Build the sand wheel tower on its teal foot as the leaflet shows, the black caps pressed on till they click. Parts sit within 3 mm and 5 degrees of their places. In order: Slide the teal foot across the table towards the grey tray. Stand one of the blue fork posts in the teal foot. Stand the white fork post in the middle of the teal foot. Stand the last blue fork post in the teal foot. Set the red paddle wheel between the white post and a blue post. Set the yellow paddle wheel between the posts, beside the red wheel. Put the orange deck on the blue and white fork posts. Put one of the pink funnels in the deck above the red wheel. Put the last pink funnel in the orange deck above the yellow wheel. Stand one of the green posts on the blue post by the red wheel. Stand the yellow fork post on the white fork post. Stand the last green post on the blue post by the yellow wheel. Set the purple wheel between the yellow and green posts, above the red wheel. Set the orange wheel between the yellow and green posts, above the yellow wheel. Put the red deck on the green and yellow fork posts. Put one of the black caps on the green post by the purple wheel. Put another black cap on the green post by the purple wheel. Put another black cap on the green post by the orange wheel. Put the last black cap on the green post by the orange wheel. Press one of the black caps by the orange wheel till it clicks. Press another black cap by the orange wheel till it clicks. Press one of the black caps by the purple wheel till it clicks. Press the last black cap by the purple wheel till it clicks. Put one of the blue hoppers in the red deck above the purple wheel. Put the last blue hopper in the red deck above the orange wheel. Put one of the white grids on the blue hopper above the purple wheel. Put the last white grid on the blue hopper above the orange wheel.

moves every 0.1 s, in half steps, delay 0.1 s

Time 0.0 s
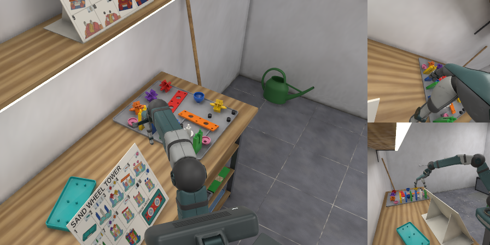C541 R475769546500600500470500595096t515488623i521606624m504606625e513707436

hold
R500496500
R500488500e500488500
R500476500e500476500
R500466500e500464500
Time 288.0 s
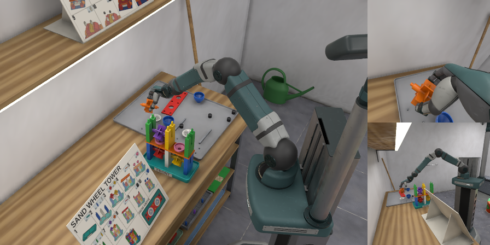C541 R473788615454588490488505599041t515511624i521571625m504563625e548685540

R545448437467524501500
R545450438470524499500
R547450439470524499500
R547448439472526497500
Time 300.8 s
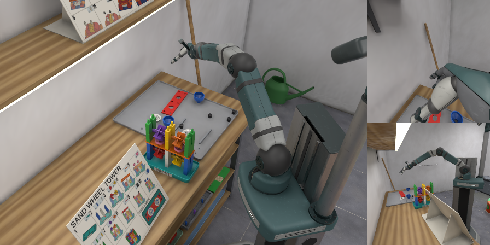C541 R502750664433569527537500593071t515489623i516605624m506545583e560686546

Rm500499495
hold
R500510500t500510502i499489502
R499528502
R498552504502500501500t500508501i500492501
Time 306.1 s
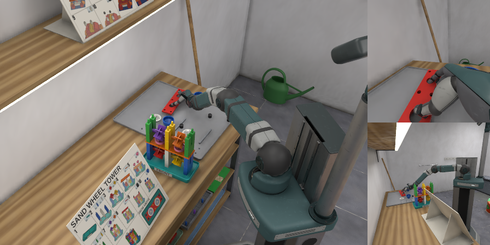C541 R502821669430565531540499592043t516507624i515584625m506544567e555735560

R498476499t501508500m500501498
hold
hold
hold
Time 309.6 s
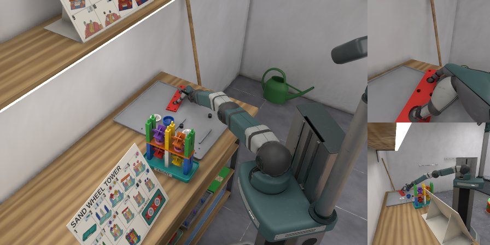C541 R505824677439574528534493594053t516500624i515593626m506543574e558752560

Rt499501500
Rt499506500i500496500
hold
Ri500496500
Rt500505500i500496500
Rt500505500i500496500
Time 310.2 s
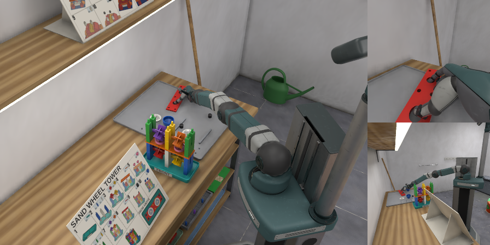C541 R505824677439574528534493594046t516505624i515588626m506543574e558752560

Rt499505500i500496500
Rt499501500i500501500
Rt499505500i500495500m500500499
Rt500510500i501490500m500500497
Rt500514500i501486500
Rm500500497
R500496500t500515499i501487499m500500497
R500492500m500500497
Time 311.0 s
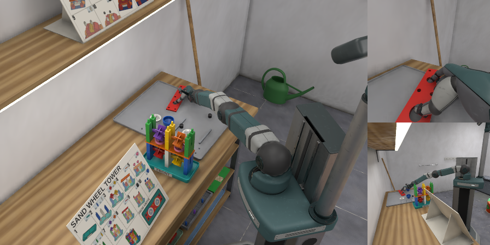C541 R505824677439574528534493594041t516508625i515585626m506544571e558752560

R499488502m500500497
R500484500t501514499m500500497
R500476500
R500468500m500500497
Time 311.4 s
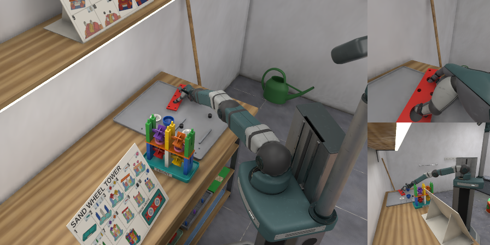C541 R505822677439574528534493594041t515509624i515585626m506544567e557749560

R500468500
R500472500
R500482500m500501498
hold
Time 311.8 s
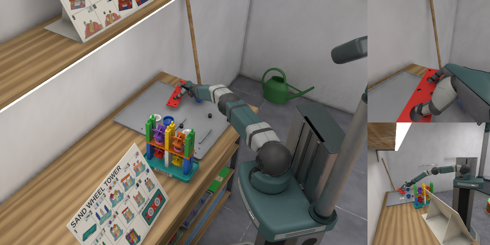C541 R505815678439574528534493594041t515509624i515585626m506544564e557740561

R501500498
hold
hold
hold
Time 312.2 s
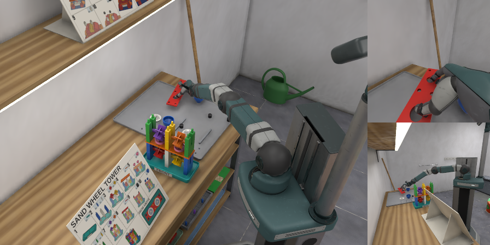C541 R505815677439574528534493594041t515509624i515585626m506545563e557740561

hold
hold
R499500497
hold
Rt502514499i500486499
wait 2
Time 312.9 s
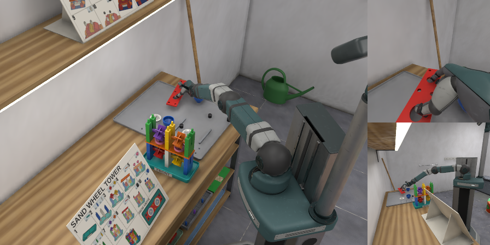C541 R505815677439574528534493594041t516509624i515585625m506545563e557740561

R493480496
R482460491500498500500
R464442478498494499500
R448434465497492501500
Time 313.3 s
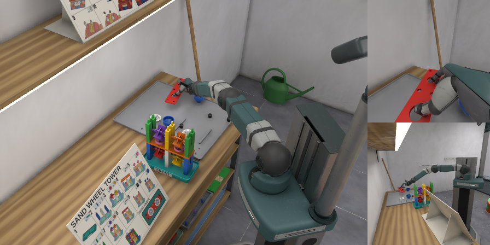C541 R503810676438574527533493594041t516509624i514585625m506545563e556735561

R437426460497492501500
R433424456497490501500
R432422453497490501500
R433420451497490501500
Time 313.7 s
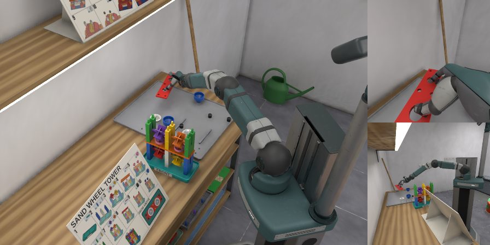C541 R488792666436574521526495597041t516509624i514585625m506545563e550716556

R435420450497490501500
R435420450498490499500
R436420449498490499500
R439420448497490501500
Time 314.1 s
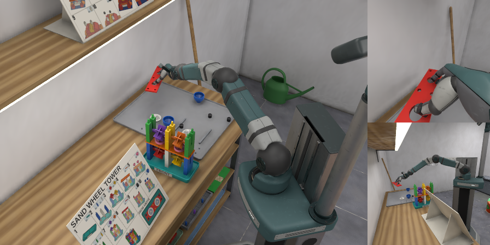C541 R476777657435574516519496598041t516509624i514585625m506545563e547705551

R438420445496490500500t500514499
R440420446496490500500
R444424446497490501500
R448428448498490499500
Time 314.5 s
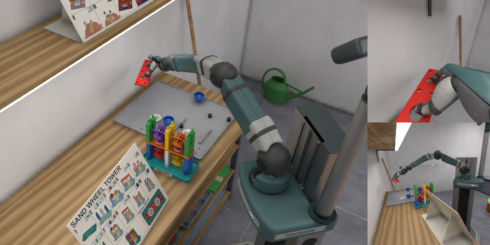C541 R464760645434574509512499599041t516509624i514585625m506545563e545695544

R459442457498492499500
R472460471
R485480486499498502500
hold
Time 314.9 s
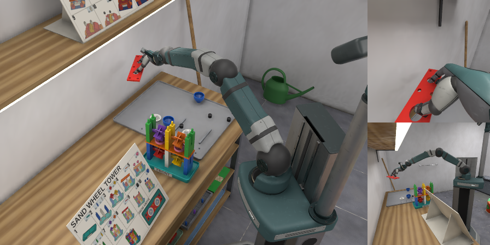C541 R456749637433574505508500600041t516509624i514585625m506545563e543688538

hold
hold
Rt499514499i502486499 B500500501
B497500508
B493500522
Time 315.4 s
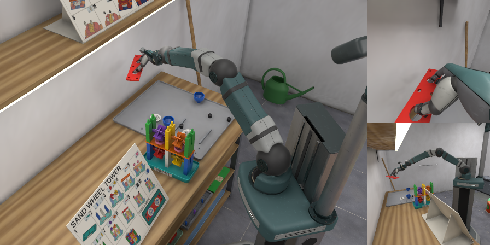C541 R456749637433574505508500600041t516509624i514585625m506545563e543688538

R501498498 B488500539
R500498496 B484499553
B480499564
B478499570
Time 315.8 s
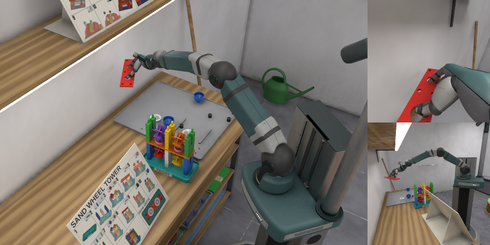C541 R445749623433574499497500600041t514509624i515585625m506545563e542688533

R502498501 B478498572
B478498572
B479499566
Rt502514499i501487499 B482499555
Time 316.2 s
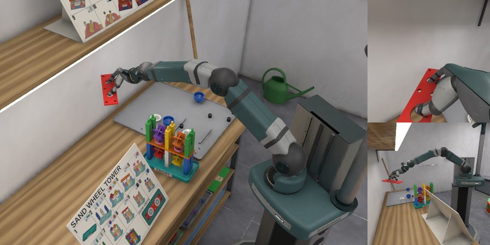C541 R428749590435574484476500597041t514509624i515585625m506545563e542688522

B487499543
R499502498 B491499529
R498502501 B496500513
R501500504 B496500504
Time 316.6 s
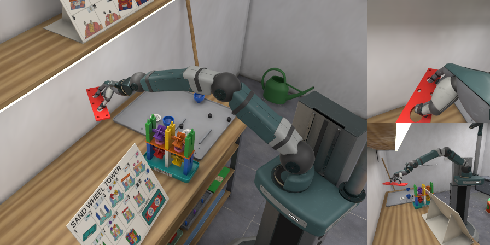C541 R422749568437574476463500593041t515509624i515585625m506545563e544688516

B492500504
B484500510
B477499515
B470499519
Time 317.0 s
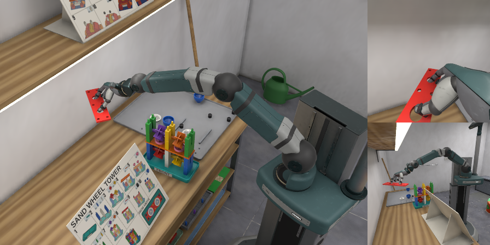C541 R423750567438574475462499592041t515509624i515585625m506545563e546688517

B464499522
R502498499 B458499525
R502498499 B452499530
B446498533
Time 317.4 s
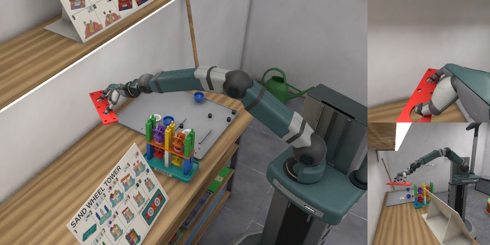C541 R430750563440574471456500590041t515509624i515585625m506545563e556688522

B442498537
B438498539
R500500500 B435497541
B431497544
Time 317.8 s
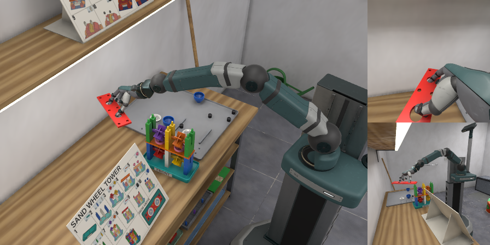C541 R442749559443574464446500584041t515509624i515585625m506545563e571688532

B429497544
B427497545
B426496547
B426496547
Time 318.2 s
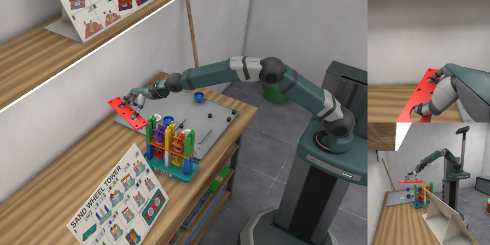C541 R456749555448574457436500576041t515509624i515585625m506545563e588688545

B426497545
Rt502513499 B427497544
B429497545
B432497544
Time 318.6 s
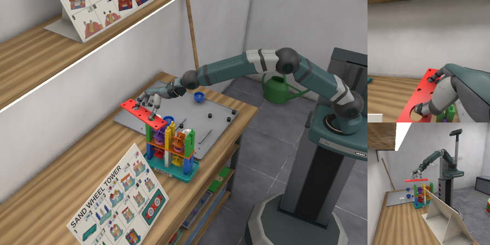C541 R472749554455574450426500567041t516509624i515585625m506545563e604688562

B435497541
B438497539
B442497536
B446498532
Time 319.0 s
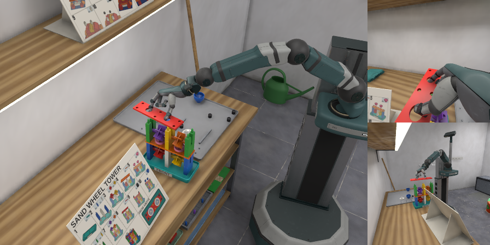C541 R488749554462574444417500555042t516509624i515585625m506545563e619688583

B452498528
B458498526
R500500498 B464499522
B470499516
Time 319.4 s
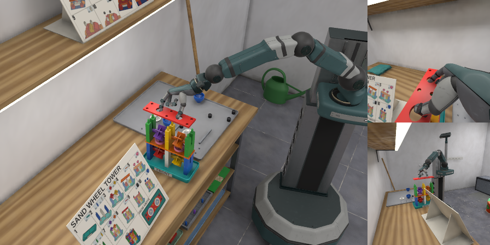C541 R497749555467574441412500548042t516509624i515585625m506545563e624688592

R498500502 B476499512
B483499509
B491499504
hold
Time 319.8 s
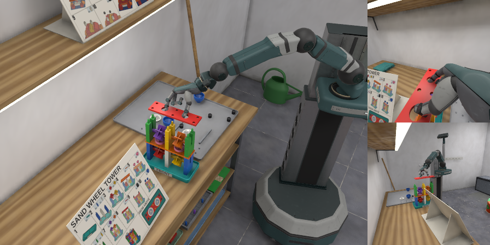C541 R502749558470574440411500545042t516509624i515585625m506545563e627688601

R500500498
hold
hold
hold
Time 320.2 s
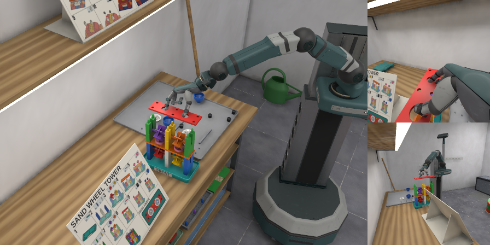C541 R502749558470574440411500545042t516509624i515585625m506545563e627688601

hold
hold
hold
hold
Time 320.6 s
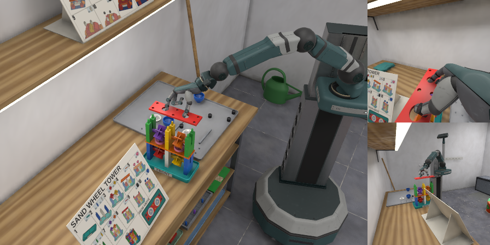C541 R502749557470574440410500545042t516509624i515585625m506545563e627688600

R501506518502502502500 B500500500
R501512536
R503524548502504502500
R505536548502504502500
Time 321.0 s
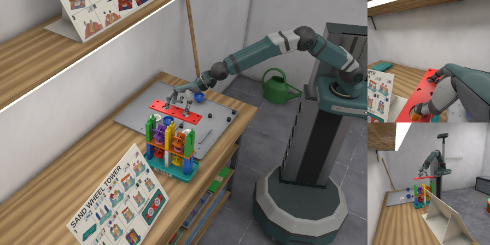C541 R503752563468574441411498546042t516509624i515585625m506545563e627687602

R504538532502504502500
R501532514
R500520506
R500510502
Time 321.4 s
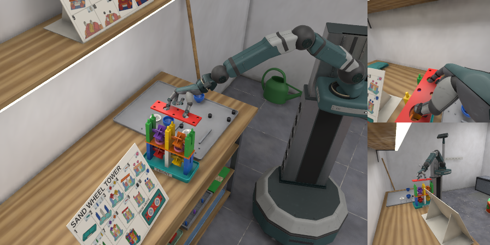C541 R503759568466574442412497547042t516509624i515585625m506545563e627688604

hold
hold
hold
R493502489500498500500
R486504477500496498500
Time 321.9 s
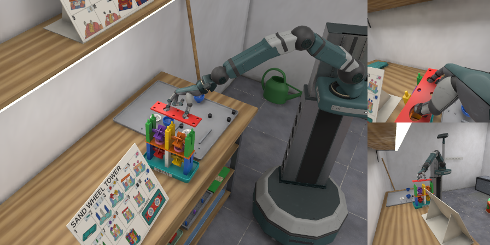C541 R503759568466574443412497547042t516509624i515585625m506545563e626688604

R482508467500496498500
R483508463500496498500
R486504469500496500500
R490502477500496500500
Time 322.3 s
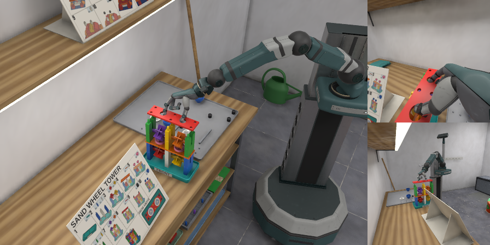C541 R499761561469575442411498545042t516509624i515585625m506545563e623695601

R493502485t500514499
hold
R498500496
R500500498500500500500
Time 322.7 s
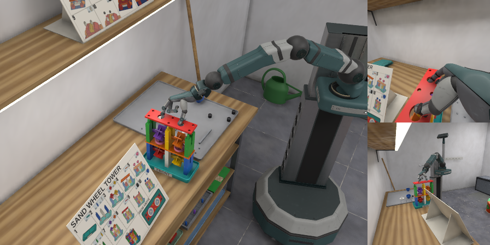C541 R498761558470575442410498544041t516509624i515585625m506545563e622697600

hold
hold
hold
hold
R500502500500500498500
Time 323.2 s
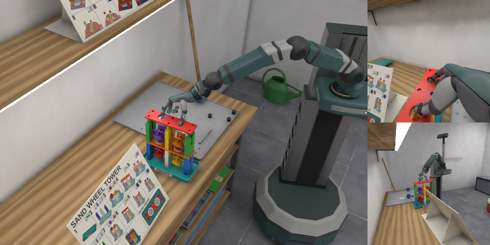C541 R498761558470575442410498544041t516509624i515585625m506545563e622697600

hold
R500504500
R500510500
R502516500
